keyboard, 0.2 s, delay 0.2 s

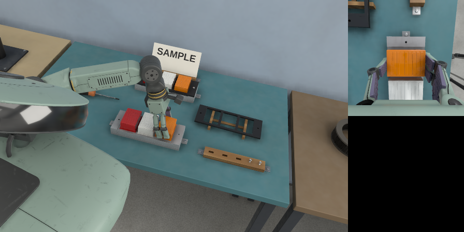R 51 835 791, 27 96 -7, -24 0 -97, 79. Base. Camera 894, 7 70 71, 100 -10 0

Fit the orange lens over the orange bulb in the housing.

> a1 f3 l2 x4
